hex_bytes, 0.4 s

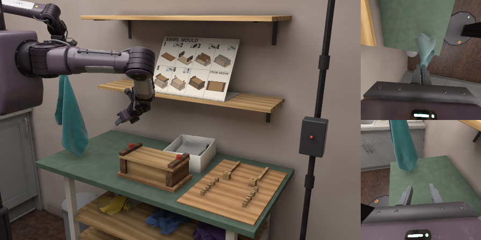R -275 486 1524, -57 57 59, 66 -11 74, 43. L -574 274 1669, -1 99 14, -47 12 -87, 3. Base. Camera 1588, 0 30 95, 100 0 0

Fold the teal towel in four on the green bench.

8008008008008008009BD800800800800800800FFF800800800
